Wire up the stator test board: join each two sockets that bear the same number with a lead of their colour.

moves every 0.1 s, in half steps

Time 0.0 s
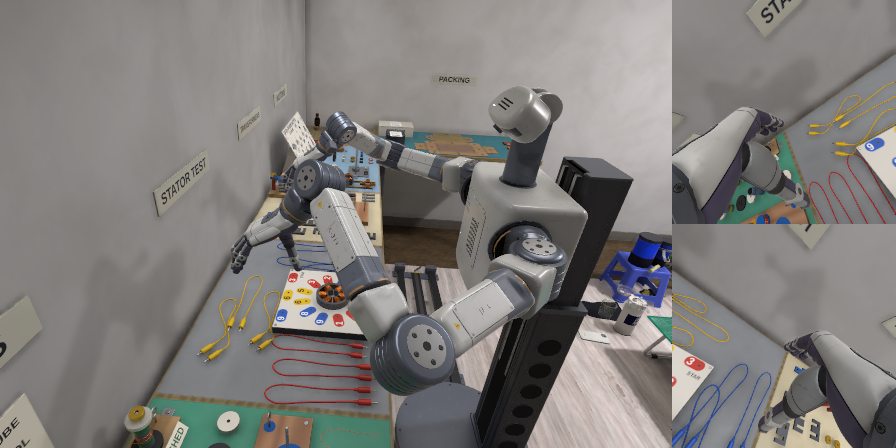C529 R481622524500600500400500508096t515488623i521606624m504606625r487607622l472604602e555611578 L471615413500600500600500492096t515512623i521394624m504394625r487393622l472396602e532608348

hold
R500494500 L500496500
R500482500e500482500 L500482500e500482500
R500464500e500466500 L500466500e500466500
R500450500e500452500 L500448500e500452500
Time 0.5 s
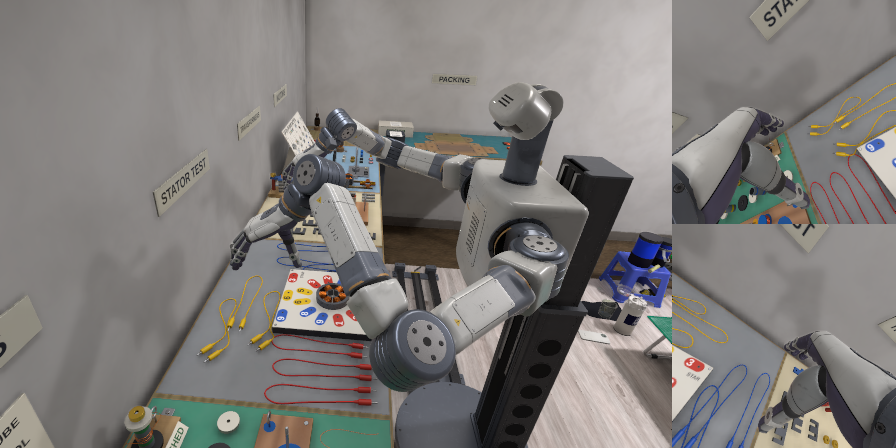C529 R481619524500600500400500508096t515488623i521606624m504606625r487607622l472604602e555607578 L471612413500600500600500492096t515512623i521394624m504394625r487393622l472396602e532605348

R502440500e498446498 L502440500e498446502
R500444500e498446498 L500442500e498446502
R500450500e500452500 L500450500e500452500
R500456500e500454500 L500454500e500452500
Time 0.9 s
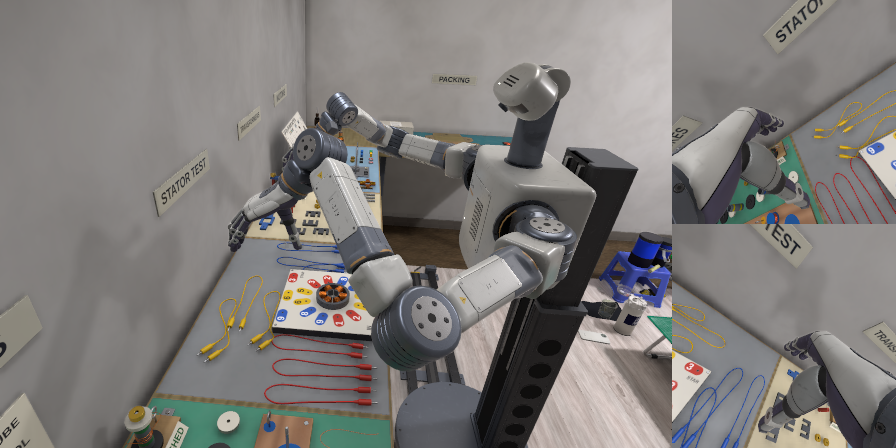C529 R481608524500600500400500508096t515488623i521606624m504606625r487607622l472604602e555597578 L471601413500600500600500492096t515512623i521394624m504394625r487393622l472396602e532595349

R500456500e500456500 L500456500e500456500
R500460500e500458500 L500460500e500458500
R500470500e502464502 L500470500e502464498
Re502478502 Le504478497
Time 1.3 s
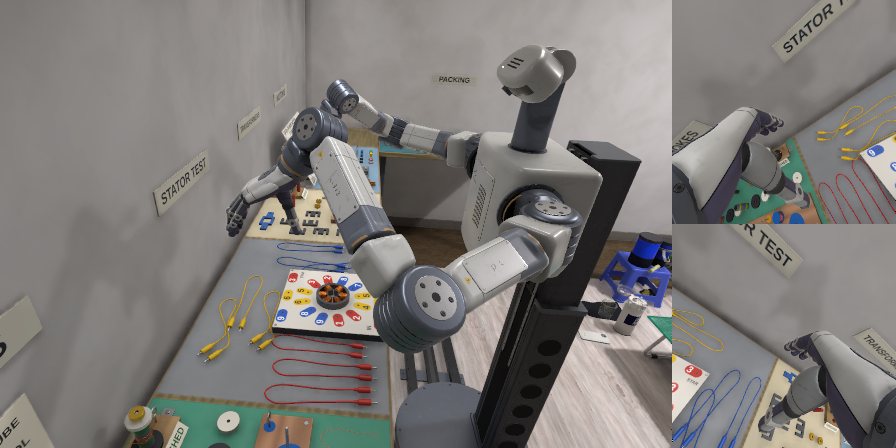C529 R481600524500600500400500508096t515488623i521606624m504606625r487607622l472604602e555589578 L471593413500600500600500492096t515512623i521394624m504394625r487393622l472396602e532586349

R500498500
hold
hold
hold
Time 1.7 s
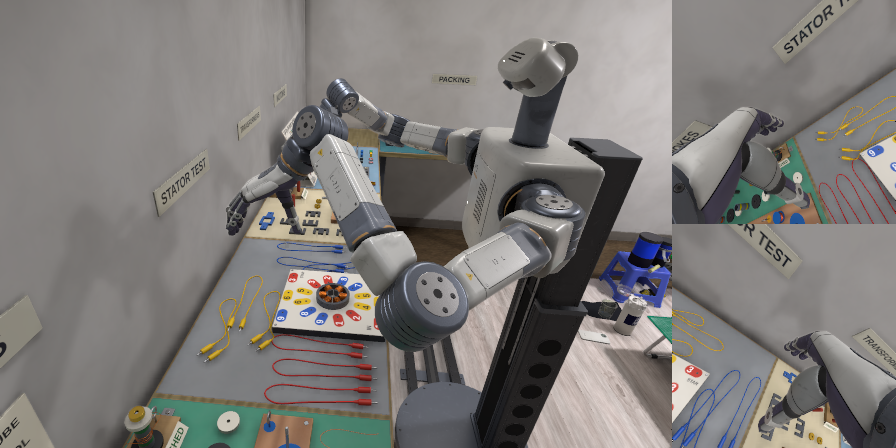C529 R481600524500600500400500508096t515488623i521606624m504606625r487607622l472604602e555588578 L471593413500600500600500492096t515512623i521394624m504394625r487393622l472396602e532585348

hold
B500500506
B500499521
B500497540
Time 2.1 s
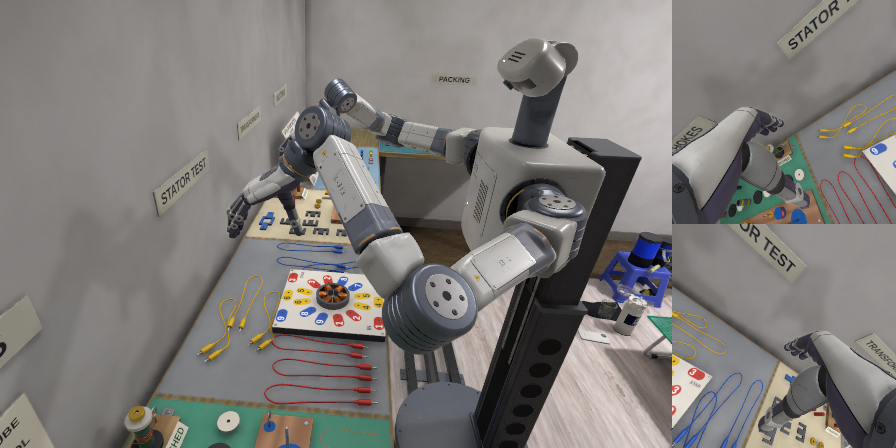C529 R479600520500600500400500505096t515488623i521606624m504606625r487607622l472604602e552588577 L473592408500600500600500495096t515512623i521394624m504394625r487393622l472396602e534585346

B500496552
B500497553
B500498542
B500499522
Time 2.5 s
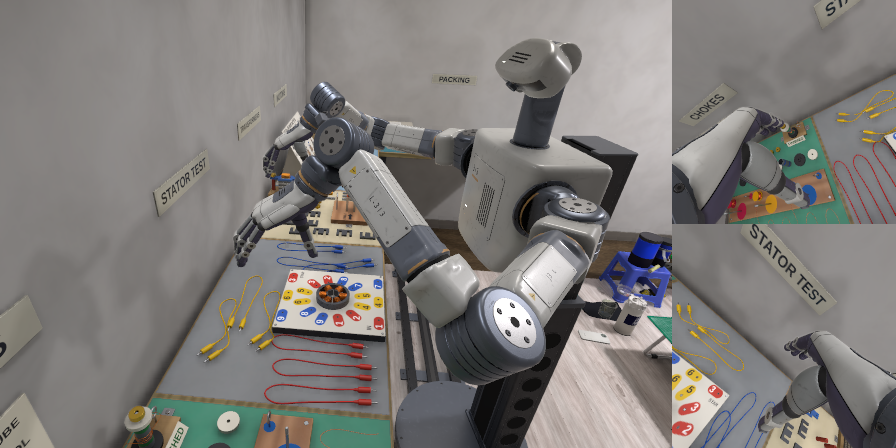C529 R472599500500600500400500491096t515488623i521606624m504606625r487607622l472604602e536588567 L480593389500600500600500509096t515512623i521394624m504394625r487393622l472396602e550585337

hold
hold
hold
hold
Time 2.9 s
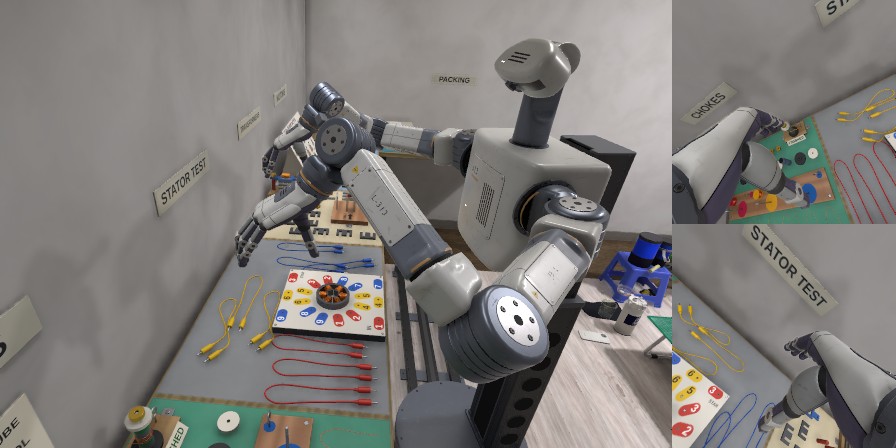C529 R471600501500600500400500491096t515488623i521606624m504606625r487607622l472604602e535588567 L480592390500600500600500509096t515512623i521394624m504394625r487393622l472396602e551585336

hold
hold
Ri498500500m500487500r500495501
Ri496500500m500461491r500472499l501485506
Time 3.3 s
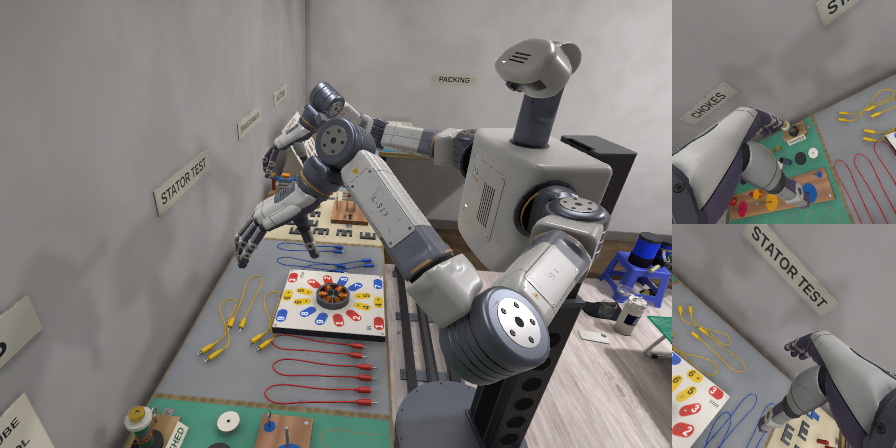C529 R472599501500600500400500491096t515488623i521606624m504604625r487606622l472604602e535588567 L480593389500600500600500509096t515512623i521394624m504394625r487393622l472396602e551585336

Ri495500500m501443468r501440477l505454502
Rm502453453r502441452l507437478
Ri498500500m502476459r505465447l506452454
Rr503492467l504480458
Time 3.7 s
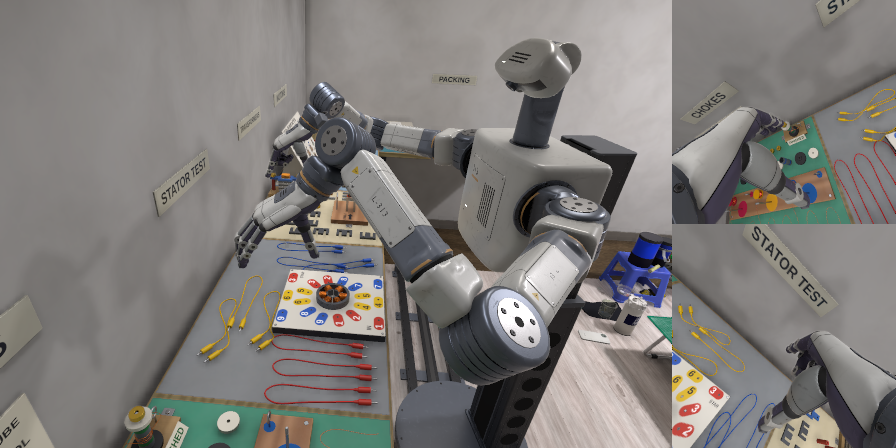C529 R472599501500600500400500491071t515488623i516604624m506544578r490540573l478538574e535588567 L480593389500600500600500509096t515512623i521394624m504394625r487393622l472396602e551585336

Rr500500488l501498479
Rr500500497l500501493
Rl501501496
Rl501500498 Li499500500m500513500r500505501
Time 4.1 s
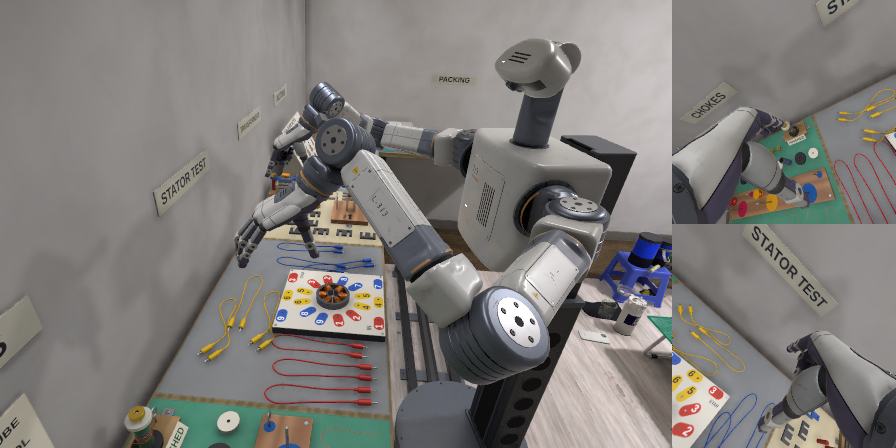C529 R472599501500600500400500491072t515488623i516605624m506543575r490540567l479539560e535588567 L480593389500600500600500509096t515512623i521394624m504394625r487393622l472396602e551585336

Rl500500499 Li497500500m500539491r500528499l501515506
Li495500500m501557468r501560478l505546502
Li495500500m502547453r502559452l507563478
Lm502524459r503535447l506548454
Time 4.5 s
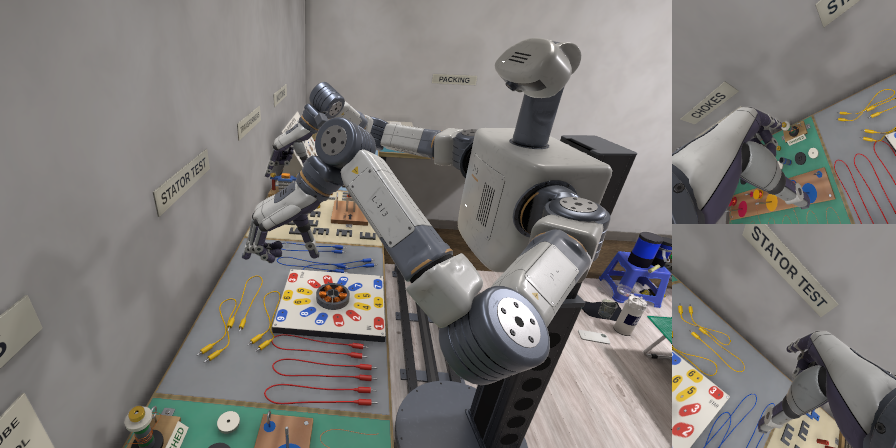C529 R472599501500600500400500491072t515488623i516605624m506543575r490540567l478539560e535588567 L480593389500600500600500509073t515512623i516395624m505454587r490458589l477453595e551585336

Lr502509466l503520458
Ll500501478
Ll500498494
Lr500500499l500499497
R499502496498500498500 Ll501500498
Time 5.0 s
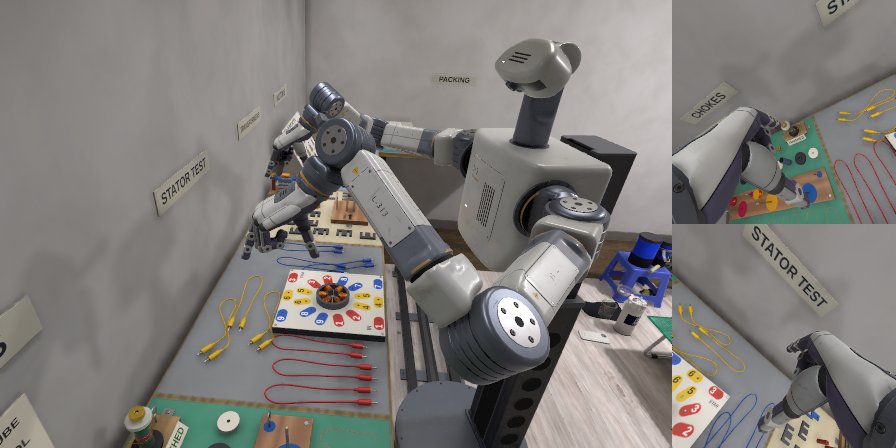C529 R472599501500600500400500491072t515488623i516605624m506543575r490540567l478539560e535588567 L480593389500600500600500509072t515512623i515395624m506457575r490460567l478461561e551585336

R501506487493500497500
R501510477487502497500
R503514465482502494500
R505518454475504489500e494506493
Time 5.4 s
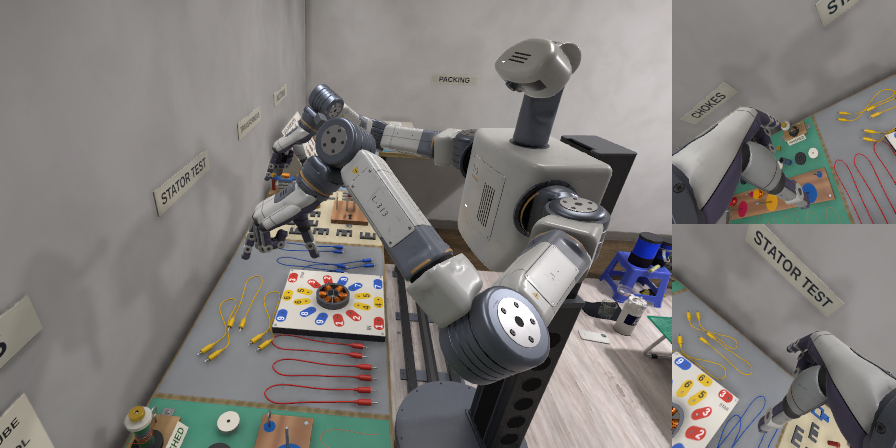C529 R472601496502600493400502492072t515488623i516605624m506543575r490540567l478539560e534590566 L480592389500600500600500509072t515512623i515395624m506457575r490460567l479461560e551585336

R506522443468506486500e494510491
R510522432461508482500e494512491
R514524421456510477500e491520486
R518522412451512470500e490526484
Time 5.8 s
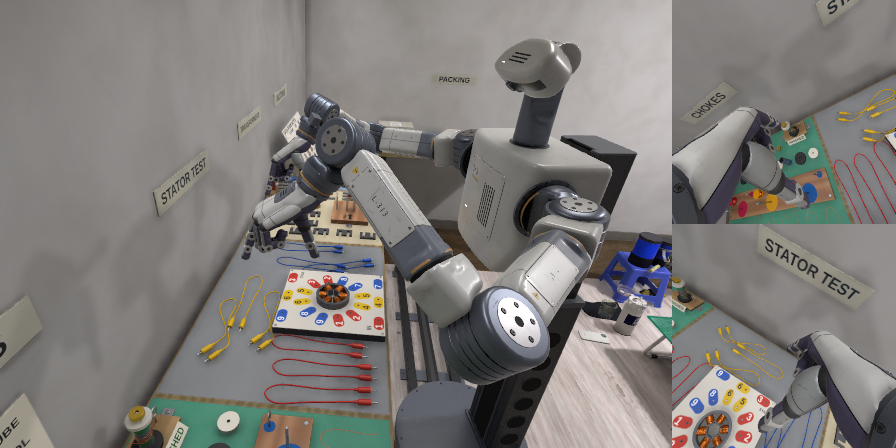C529 R474605483513594469401512495072t515488623i516605624m506543575r490540567l478539560e533592564 L480593389500600500600500509072t515512623i515395624m506457575r490460567l479461560e551585336

R521520406445516465500e490530480
R524514399440518458500e489534476
R525508397436522450500e491536477
R527502396435526442500e491536475
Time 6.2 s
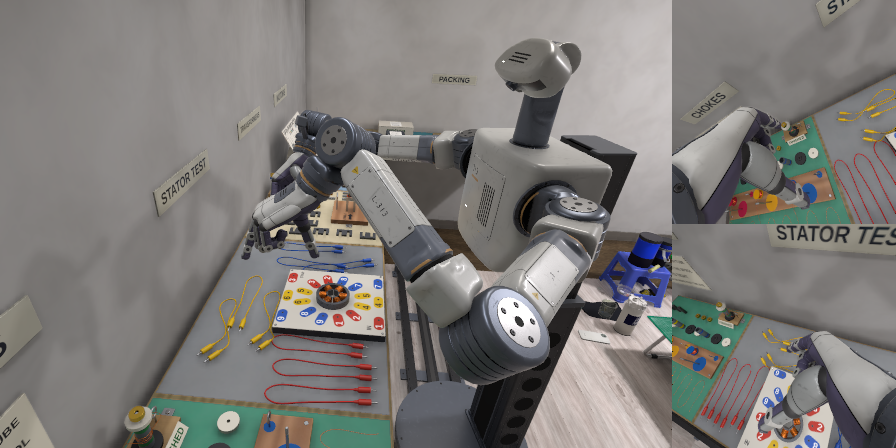C529 R479607462530569434407537497072t515488623i516605624m506543575r490540567l478539560e531598559 L480593389500600500600500509072t515512623i515395624m506457575r490460567l479461560e551585336

R526496399435530432500e492538473
R522488403434530422500e494542473
R515482409432532412500e495546468
R508480414435534403500e497550468
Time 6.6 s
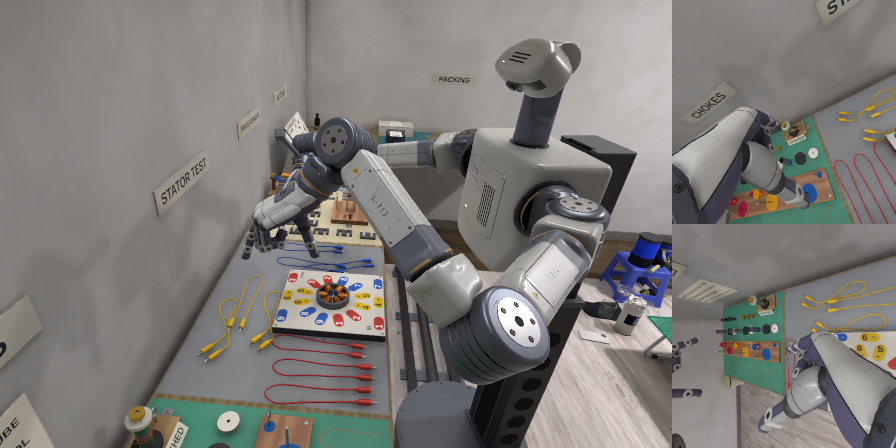C529 R484603442535514407436576488072t515488623i516605624m506543575r490540567l478539560e529606553 L480593389500600500600500509072t515512623i515395624m506457575r490460567l479461560e551585336

R498478425435536395500e499550465
R486480433435534385500e503552465
R474482444437534378500e504552462
R461488453439532374500e504550462
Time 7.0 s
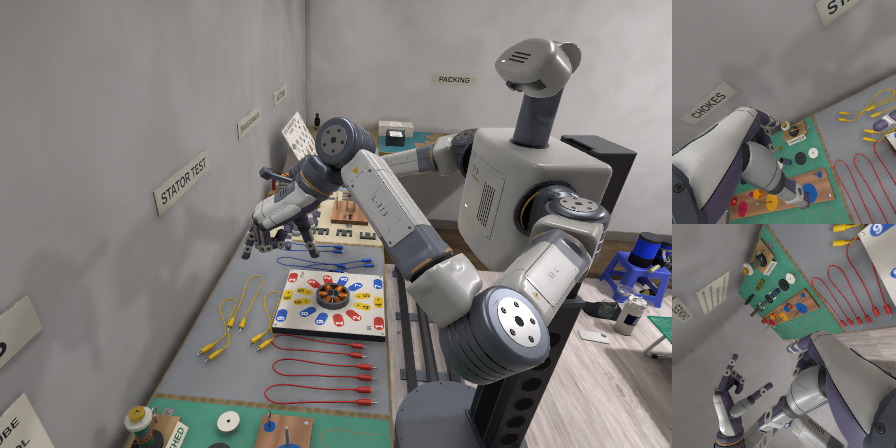C529 R480597428500458409496591458072t515488623i516605624m506543575r490540567l478539560e529616546 L480592389500600500600500509072t515512623i515395624m506457575r490460567l479461560e551585336

R453492463438530372500e506548462
R445498473439528374500e507540464
R443504479437528374500
R442514486437526374500
